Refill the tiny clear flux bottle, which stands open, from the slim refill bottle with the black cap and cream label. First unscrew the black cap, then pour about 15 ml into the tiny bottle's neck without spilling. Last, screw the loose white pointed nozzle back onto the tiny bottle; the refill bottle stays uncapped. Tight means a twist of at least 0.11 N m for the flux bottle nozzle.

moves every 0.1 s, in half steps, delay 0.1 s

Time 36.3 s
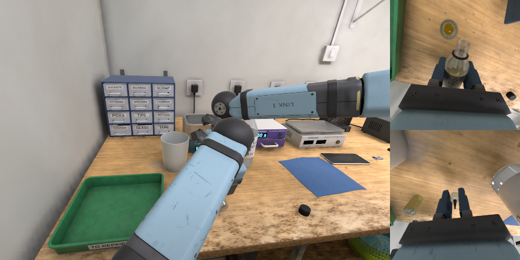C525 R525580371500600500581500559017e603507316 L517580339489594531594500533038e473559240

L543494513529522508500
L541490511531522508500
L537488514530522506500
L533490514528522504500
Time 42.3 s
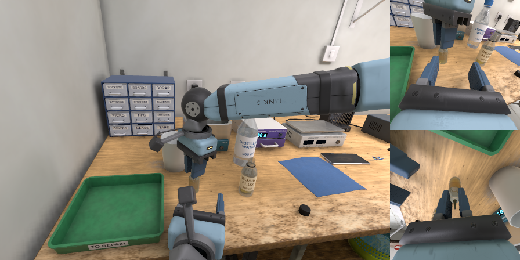C525 R505575351500600500448500585017e594503313 L510575330516500599599500484063e491566186

R502506500500604500500
R502506500500604500500
R502506500500604500500
R502502500500598500500e500516494
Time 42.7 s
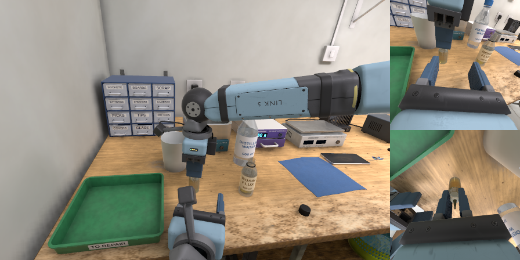C525 R505575351500600500524500597017e595504313 L510575330516500599599500484063e491566186

R502488498500560498500
R505470492
R513462479500504500500
R522466464
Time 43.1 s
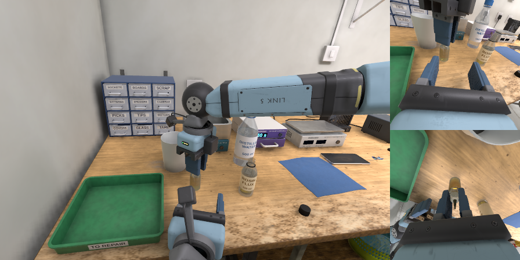C525 R506570350500600501557499582017e597505313 L510575330516500599599500484063e491566186

R526474462
R522482466
R516488475
R511492483
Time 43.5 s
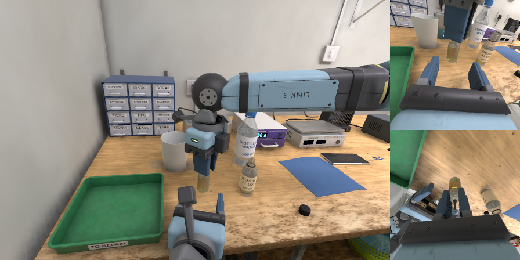C525 R511565342500600501557499582017e607505318 L510575330516500599599500484063e491566186

hold
hold
R500500500
hold
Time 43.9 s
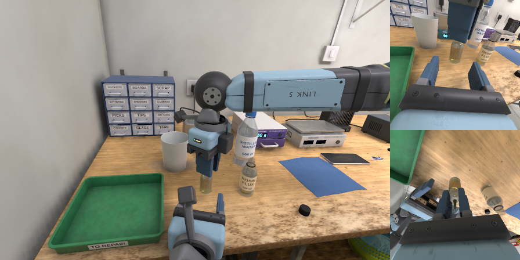C525 R512565341500600500557500582017e609505319 L510575330516500599599500484063e491566186

hold
L504500524500500500495
L509500545
L509502551500498500495
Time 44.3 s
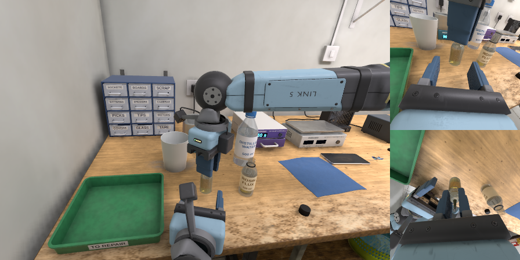C525 R512565340500600500557500582017e609505319 L511575334516500599599500484058e491566188

L507500546500498500495
L504498534
L503500522
hold
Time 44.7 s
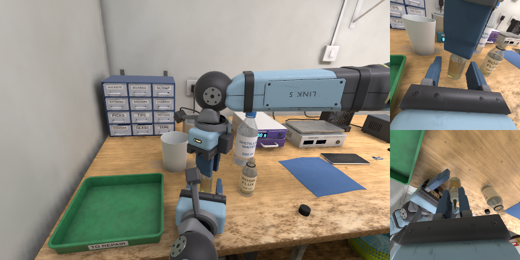C525 R512565340500600500557500582017e609505319 L512575343515500599599500485053e492568198

L500500502
L500500500500502500495
hold
L500500500500500500495
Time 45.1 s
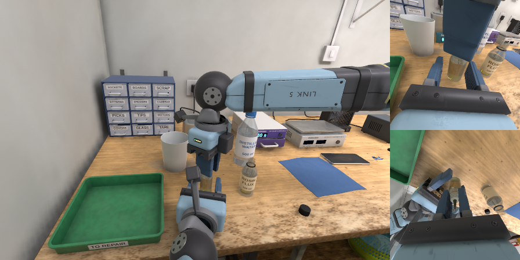C525 R512565340500600500557500582017e609505319 L513575344516500599599500484048e492568199

hold
L500500500500500500495
hold
L500500500500500500495
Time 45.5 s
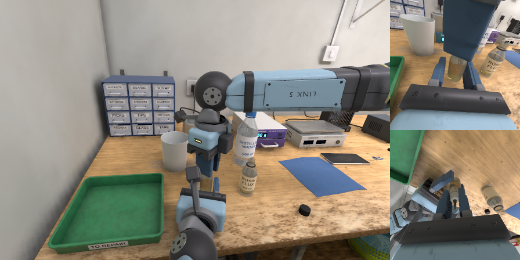C525 R512565340500600500557500582017e609505319 L513575344516500599599500484038e492568199

hold
L500500500500500500495
hold
L500500500500500500495
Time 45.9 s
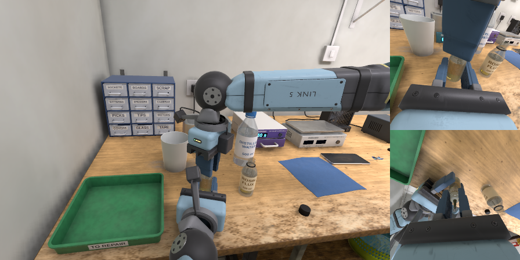C525 R512565340500600500557500582017e609506319 L513575344516500599599500484029e492568199

hold
R500500500500506500500
R500500500500544500500
R500500500500584500500
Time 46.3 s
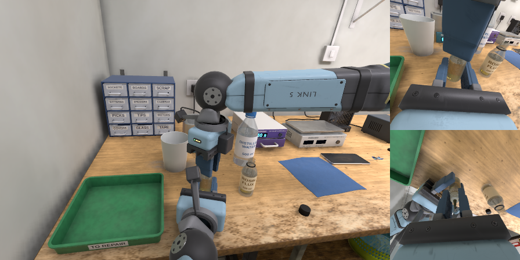C525 R512565340500600500563500578017e609506319 L513575344516500599599500484029e492568199

R500500500500598500500
R500500498500602500500
R500500500500602500500
R500500500500602500500
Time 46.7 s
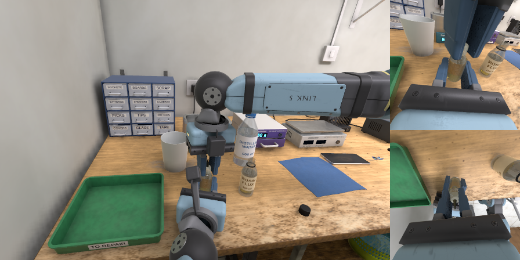C525 R512565340500600500599500513017e609509317 L513575344516500599599500484029e492568199

R500500500500604500500
R500500500500604500500
R500502500500602500500e495528482
R500500500500602500500
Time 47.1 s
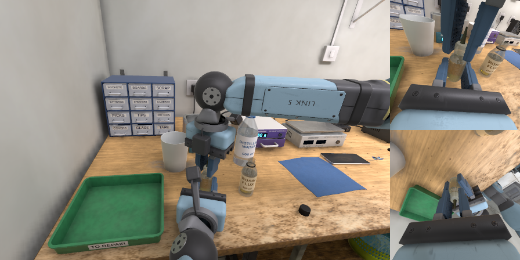C525 R512565340500600500579500439017e609513315 L513575344516500599599501484029e492568199

R500500500498602500500
R500500500500596500512
R500502500500558500500
R500500500500520500500
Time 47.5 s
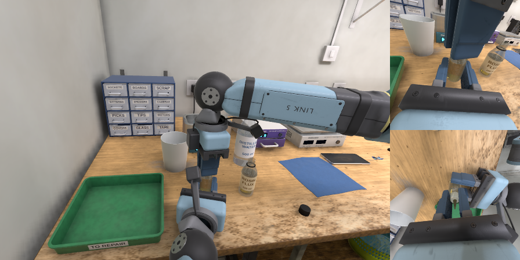C525 R512565340500600500519500402017e608519311 L513575344516500599599500484029e492568199

R500500500
R500500498500492500500
R500500500500456500500
R500500500500420500500
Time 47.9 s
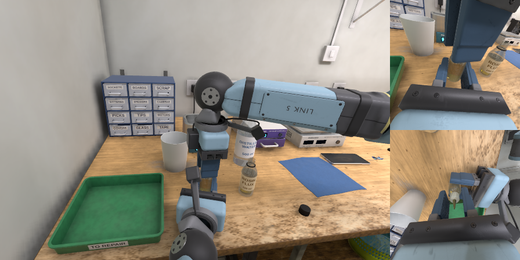C525 R512565340500600500522500402029e608519310 L513575344516500599599500484029e492568199

R500500500500404498500
R500500500500402500500
R500500500500402500500
R502500498500402500500
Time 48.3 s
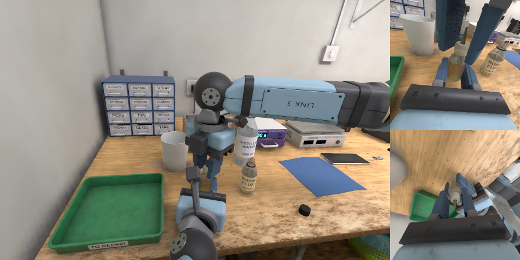C525 R512565340500600500581500442029e609514314 L513575344516500599599500484029e492568199

R500498500500402500500e503484510
R500500500500402500500
R500500500498402500500
R502500502500402500500
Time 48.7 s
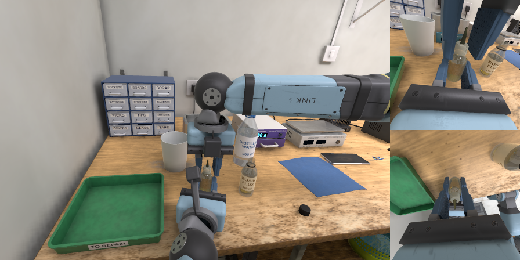C525 R512565340500600500599500514029e609510316 L513575344516500599599500484029e492568199

R502500500500402500500
R500498500500402500500
R500500502500402500500
R500500502500410500500
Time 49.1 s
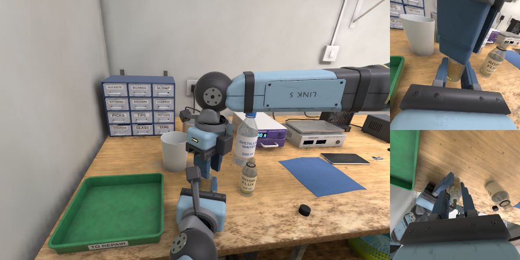C525 R512565340500600500562500578029e609506319 L513575344516500599599500484029e492568199

R500500500500444500500
hold
hold
R500500500500500500496
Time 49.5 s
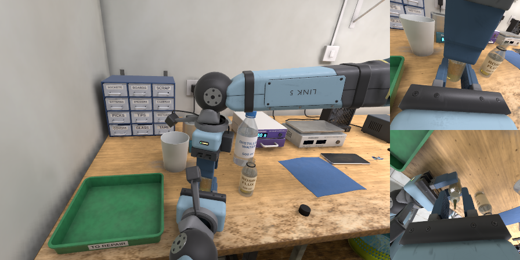C525 R512565340500600500532500595029e609503320 L513575344516500599599500484029e492568199

hold
hold
R500500500500500500496
hold
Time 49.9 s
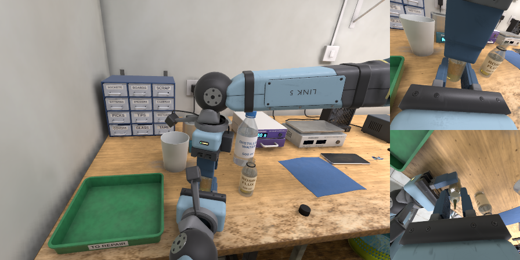C525 R512565340500600500532500595021e609503320 L513575344516500599599500484029e492568199

R500500500500500500496
hold
R500500500500500500496
hold
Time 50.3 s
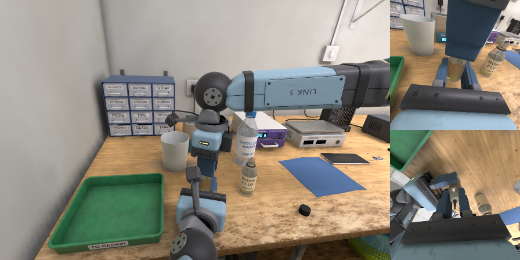C525 R512565340500600500532500595017e609503320 L513575344516500599599500484029e492568199

hold
R500500500500508500500
R500500500500546500500
R500500500500586500500e501522490
